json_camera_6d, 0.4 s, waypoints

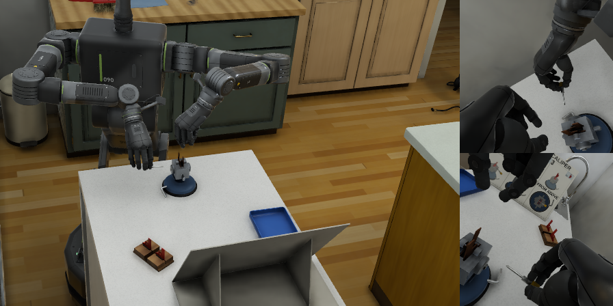R -262 36 2062, 7 89 45, 33 41 -85, 5, tips 16 36 124, 21 56 125, 4 57 125, -12 51 122, -28 53 110. L -134 -31 2027, -4 83 55, 83 -28 48, 4, tips 15 -33 124, 15 -61 126, 6 -44 74, -10 -40 66, -21 -39 60. Base. Camera 1339, 8 -81 -57
{"right": {"position": [-0.262, 0.036, 2.062], "rotation": [0.943, -0.205, 0.262, 0.326, 0.411, -0.851], "gripper": 0.005, "thumb": [0.016, 0.036, 0.124], "index": [0.021, 0.056, 0.125], "middle": [0.004, 0.057, 0.125], "ring": [-0.012, 0.051, 0.122], "little": [-0.028, 0.053, 0.110]}, "left": {"position": [-0.134, -0.031, 2.027], "rotation": [-0.554, -0.481, 0.680, 0.832, -0.276, 0.482], "gripper": 0.004, "thumb": [0.015, -0.033, 0.124], "index": [0.015, -0.061, 0.126], "middle": [0.006, -0.044, 0.074], "ring": [-0.010, -0.040, 0.066], "little": [-0.021, -0.039, 0.060]}, "base": [0.000, 0.000, 0.000]}

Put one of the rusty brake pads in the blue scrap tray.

{"right": {"position": [-0.290, 0.039, 2.055], "rotation": [0.943, -0.205, 0.262, 0.326, 0.413, -0.851], "gripper": 0.000, "thumb": [0.016, 0.056, 0.116], "index": [0.020, 0.044, 0.120], "middle": [0.005, 0.049, 0.121], "ring": [-0.012, 0.051, 0.122], "little": [-0.028, 0.053, 0.110]}, "left": {"position": [-0.148, -0.006, 2.057], "rotation": [-0.436, -0.503, 0.746, 0.899, -0.205, 0.387], "gripper": 0.005, "thumb": [0.015, -0.032, 0.125], "index": [0.015, -0.061, 0.126], "middle": [0.006, -0.044, 0.075], "ring": [-0.010, -0.040, 0.067], "little": [-0.022, -0.039, 0.060]}, "base": [0.000, 0.000, 0.000]}
